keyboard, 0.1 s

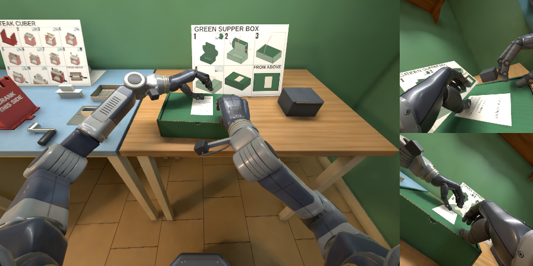R 68 311 400, -8 69 72, -8 -72 69, 16, tips 15 32 124, 21 63 125, 4 63 125, -12 64 122, -28 66 109. L 21 302 509, 74 66 9, -59 71 -38, 27, tips 6 -27 124, 21 -69 125, 4 -69 125, -13 -70 122, -27 -72 109. Base. Head 0 45. Camera 1270, 0 71 71, 100 0 0

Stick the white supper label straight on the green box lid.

R> z9 L> s7 z16 thumb 2 1 0
